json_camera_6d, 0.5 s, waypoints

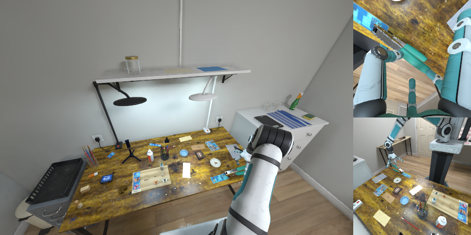R 523 364 912, 1 83 55, 99 6 -11, 70, tips 0 -43 145, 113 -36 129, 25 35 145, -25 35 145, -113 -37 129. Base. Camera 943, 0 -83 -56
{"arm": {"position": [0.523, 0.364, 0.912], "rotation": [0.121, -0.551, 0.826, 0.993, 0.058, -0.106], "gripper": 0.070, "thumb": [0.000, -0.043, 0.145], "index": [0.113, -0.036, 0.129], "middle": [0.025, 0.035, 0.145], "ring": [-0.025, 0.035, 0.145], "little": [-0.113, -0.037, 0.129]}, "base": [0.000, 0.000, 0.000]}

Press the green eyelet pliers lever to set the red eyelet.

{"arm": {"position": [0.566, 0.369, 0.925], "rotation": [-0.180, -0.549, 0.816, 0.984, -0.099, 0.151], "gripper": 0.070, "thumb": [0.000, -0.043, 0.145], "index": [0.113, -0.036, 0.129], "middle": [0.025, 0.035, 0.145], "ring": [-0.025, 0.035, 0.145], "little": [-0.112, -0.037, 0.129]}, "base": [0.000, 0.000, 0.000]}
